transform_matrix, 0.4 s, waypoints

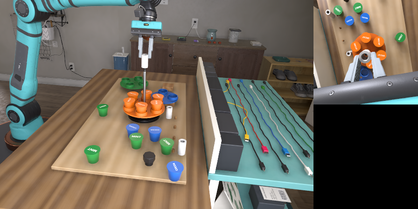R 772 -285 269, -3 -34 -94, -100 9 0, 24. Camera 820 -1137 492, 0 89 -45, 100 2 4
matrix: -0.082 -0.996 -0.030 0.772 -0.937 0.087 -0.339 -0.285 0.341 0.000 -0.940 0.269; gripper: 0.024

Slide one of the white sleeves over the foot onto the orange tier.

matrix: -0.082 -0.996 -0.030 0.772 -0.936 0.087 -0.340 -0.285 0.341 0.000 -0.940 0.167; gripper: 0.019
